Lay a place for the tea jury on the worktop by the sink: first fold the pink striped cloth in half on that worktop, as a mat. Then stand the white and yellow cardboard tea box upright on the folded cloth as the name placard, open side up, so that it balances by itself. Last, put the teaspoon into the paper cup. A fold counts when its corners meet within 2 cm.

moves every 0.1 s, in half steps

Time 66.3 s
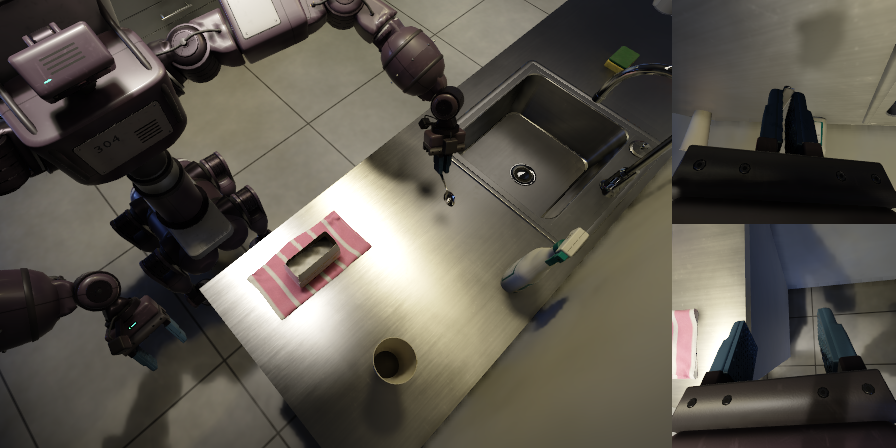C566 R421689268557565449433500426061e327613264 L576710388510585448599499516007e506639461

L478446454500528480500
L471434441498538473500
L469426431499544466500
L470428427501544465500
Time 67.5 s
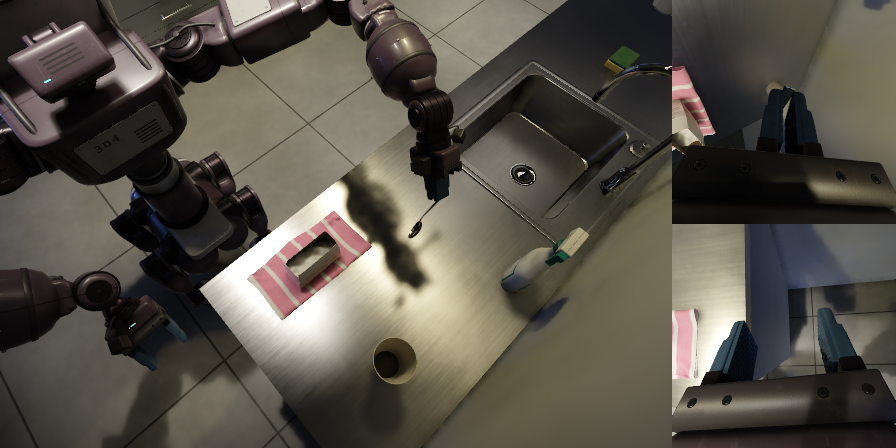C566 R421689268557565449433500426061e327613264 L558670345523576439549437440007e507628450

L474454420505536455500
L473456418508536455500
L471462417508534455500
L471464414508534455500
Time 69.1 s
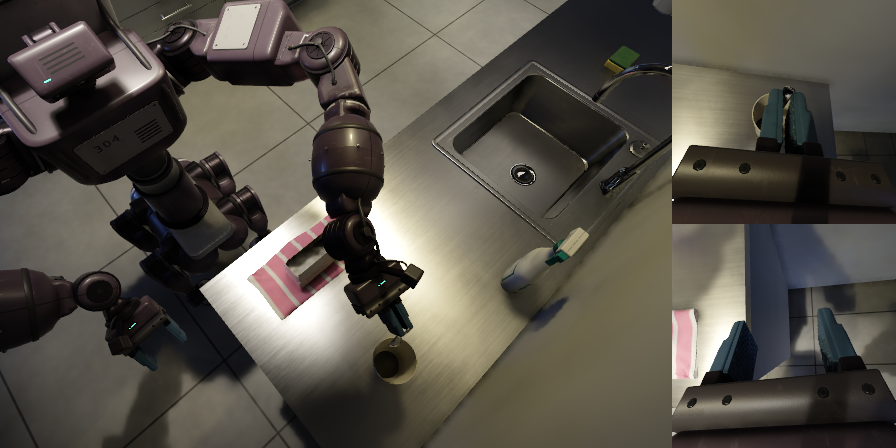C566 R421689267557565449433500426061e327613264 L531656273550546426419494441007e499623393

L491506480504504487500
hold
hold
L500502500
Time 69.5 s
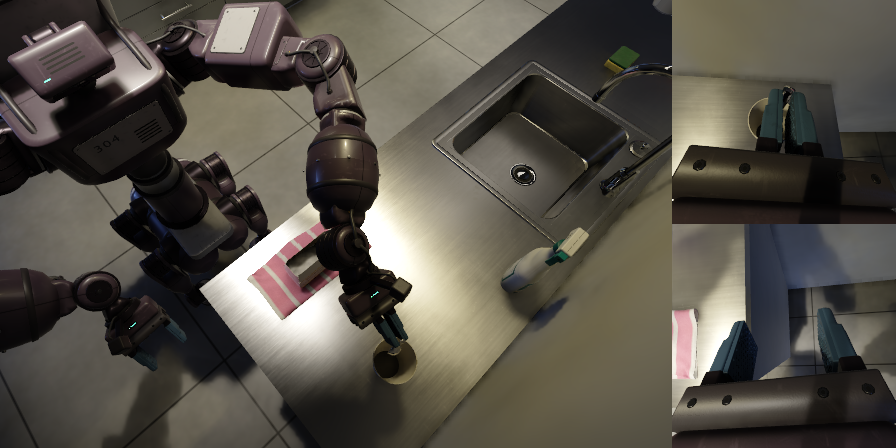C566 R421689268557565449433500426061e327613264 L530656270551544426418500443007e498624390

hold
hold
L501500501
hold
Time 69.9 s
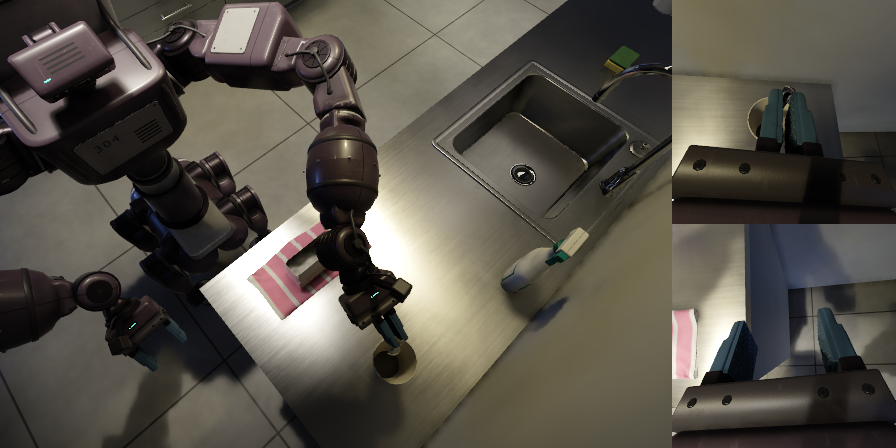C566 R421689268557565449433500426061e327613264 L530657270551544426418500443007e498624390

hold
hold
L503514497506502503500
L507532493510502507500
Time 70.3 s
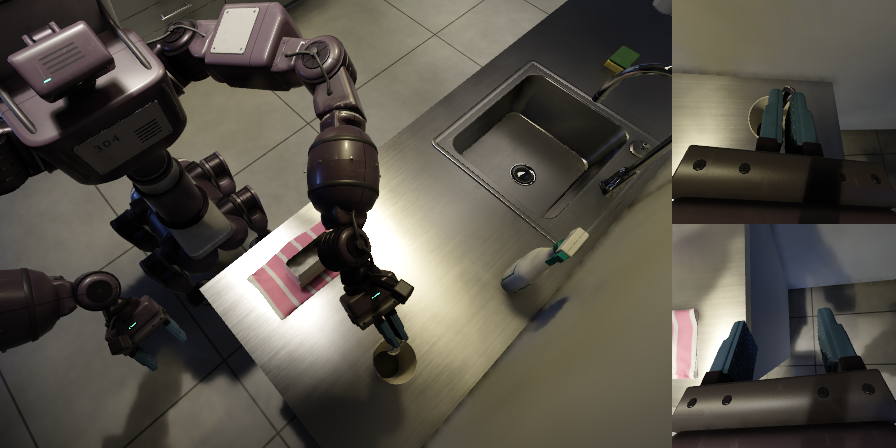C566 R421689268557565449433500426061e327613264 L530659270550546427418500443007e498624389

L510552487514500511500
L511566483520500514500e484522459
L511574483523502514500e482530455
L511576483522502515500
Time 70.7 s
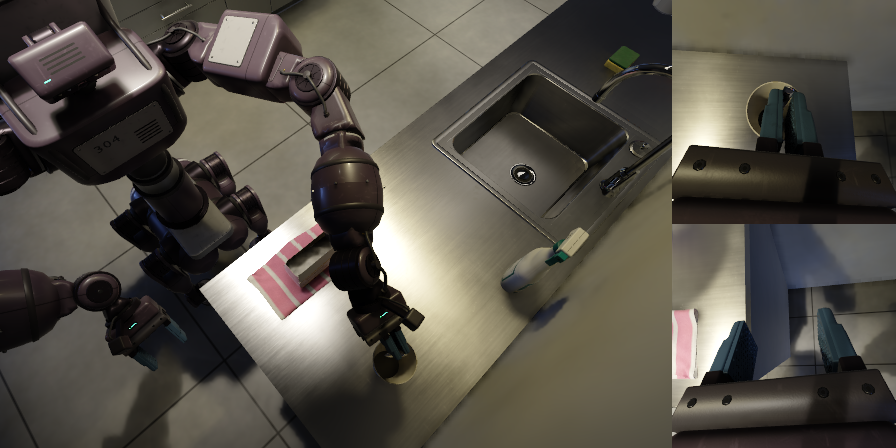C566 R421689268557565449433500426061e327613264 L533672266545561434417500444007e495629382

L512580484522500515500
L511576483520500514500
L507564487517500511500
L504550493511500508500
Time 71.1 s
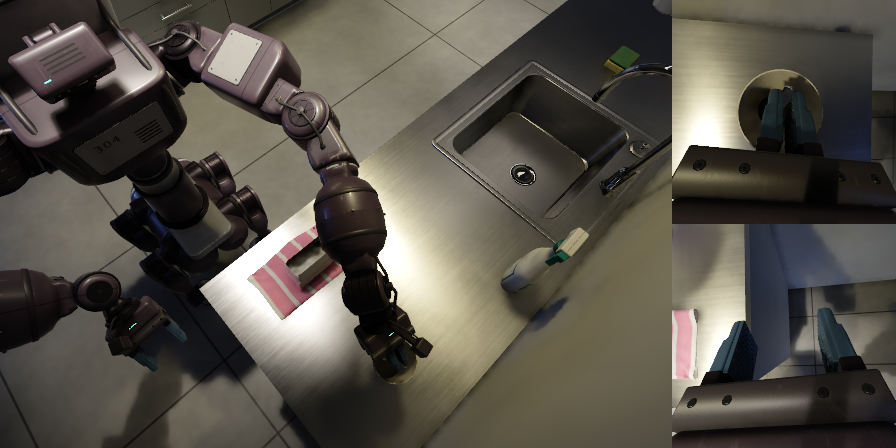C566 R421689267557565449433500426061e327613264 L535687263539573444418500443007e491641372

L504538496507500504500
L504534496506500503500
L504532496504500504500
L503528497504500504513
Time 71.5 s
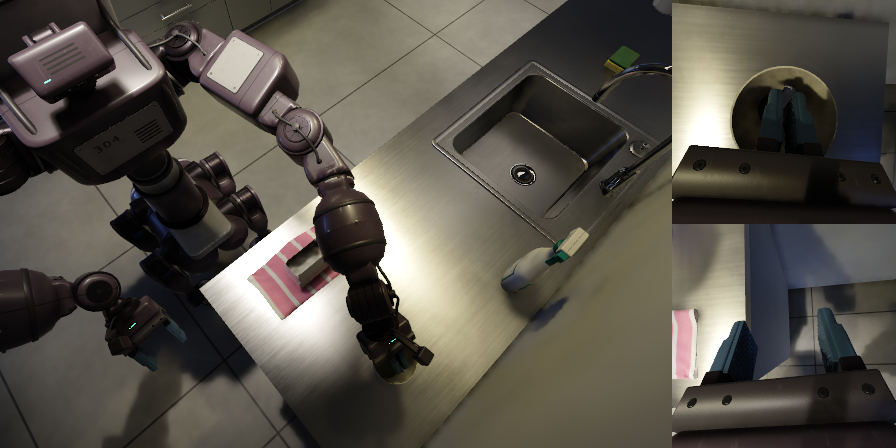C566 R421689267557565449433500426061e327613264 L536694262537576446418500443007e487648368

L501516499
hold
hold
L499498501
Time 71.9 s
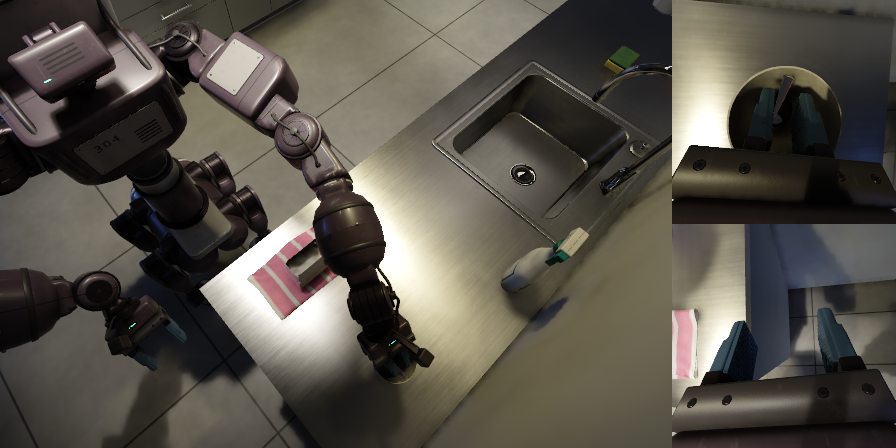C566 R421689268557565449433500426061e327613264 L536695262536577447418500443020e486649366

L499484501
L497466503
L496448504e507462510
L495440509500500500514e509454514
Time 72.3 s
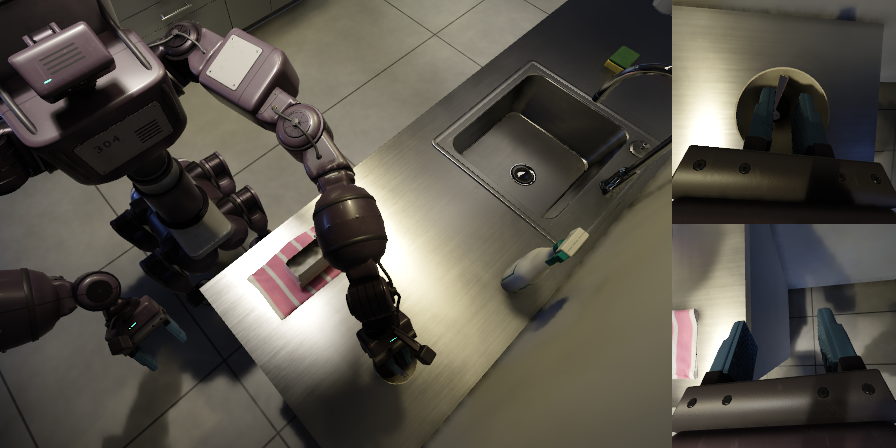C566 R421689268557565449433500426061e327613264 L535687263536577447418500443020e488645368

L490432513
L486428520500500500532
L484424526
L482426527500500500540
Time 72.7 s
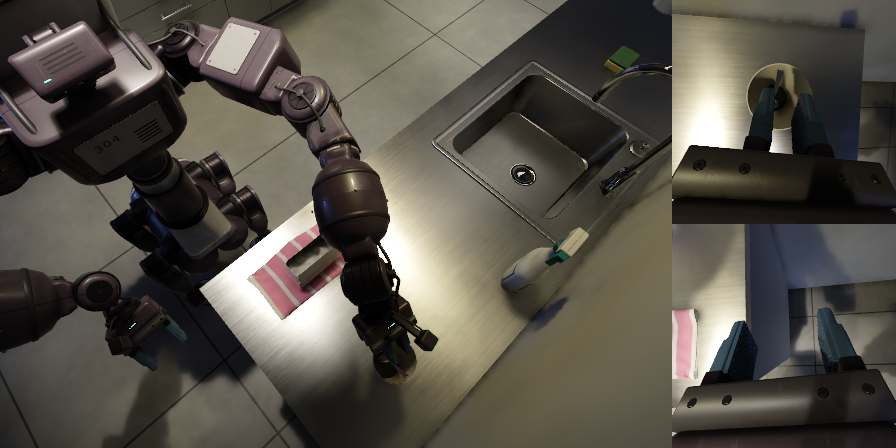C566 R421689268557565449433500426061e327613264 L532672267537576447418500443020e491634374

L483442523
L488460516
L494482506e500480508
L499494501
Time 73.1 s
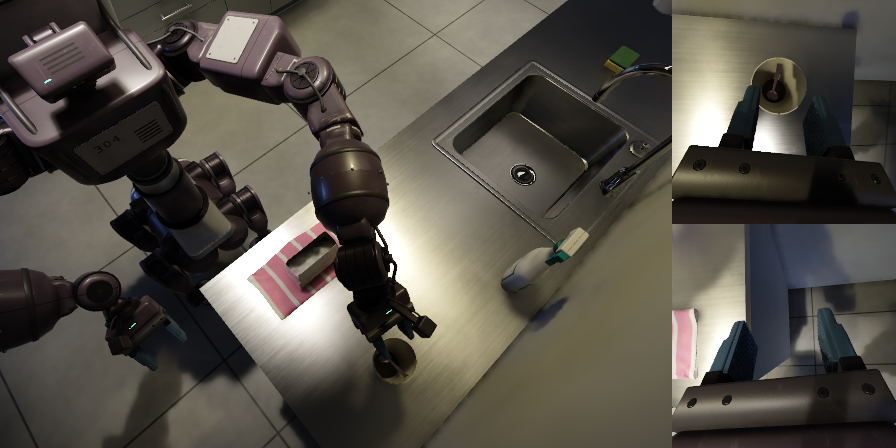C566 R421689268557565449433500426061e327613264 L530665270537577447418500443052e493627379

hold
hold
L501500501
hold
hold
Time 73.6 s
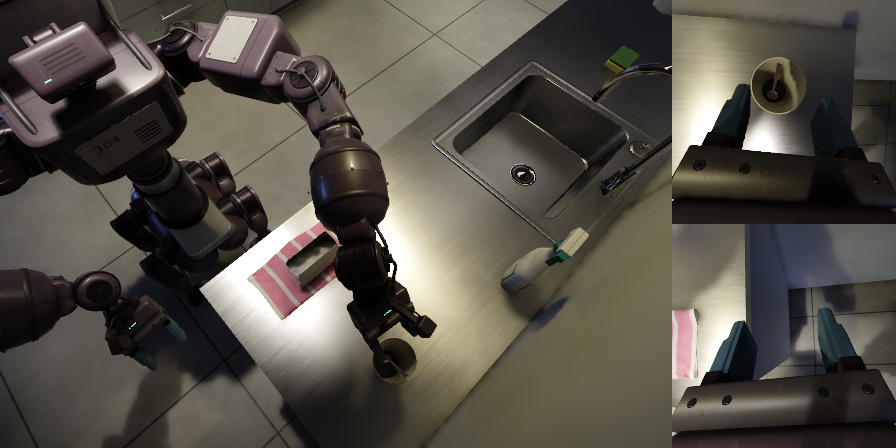C566 R421689268557565449433500426061e327613264 L530665270536577447418500443060e493626379

hold
hold
hold
L499500499
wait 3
